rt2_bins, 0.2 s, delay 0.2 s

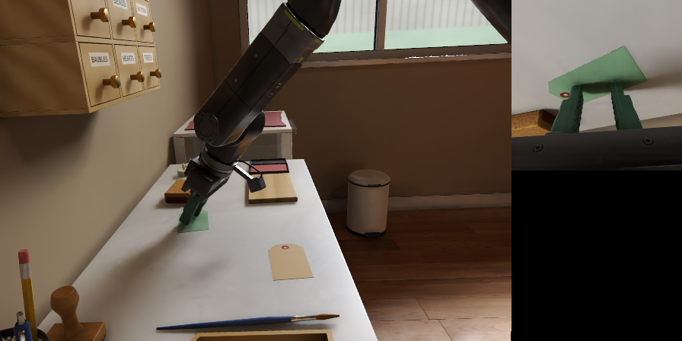R 696 213 16, 47 23 -85, -44 90 0, 30. Camera 127 565 316, 69 -65 -31, -70 -72 -5

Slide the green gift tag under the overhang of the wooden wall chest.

0 140 143 128 131 122 128 185
